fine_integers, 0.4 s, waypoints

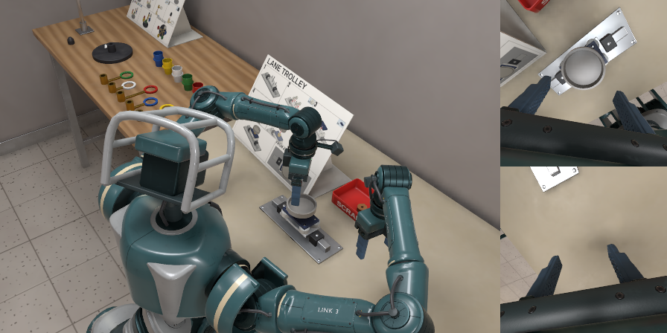R 367 -305 150, -1 0 -100, 95 -30 -1, 70. L 385 -50 156, 0 1 -100, -84 -54 -1, 95. Base. Camera -360 -650 1029, 52 55 -65, 73 -69 0
36722,-30494,14952,-25256,-18562,106,6997,38450,-4984,15577,-27521,14949,50,9487,0,0,0

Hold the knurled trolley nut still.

36717,-30472,14991,-25260,-18571,101,6997,34536,-1785,22223,-27501,14925,53,11000,-14,1,1
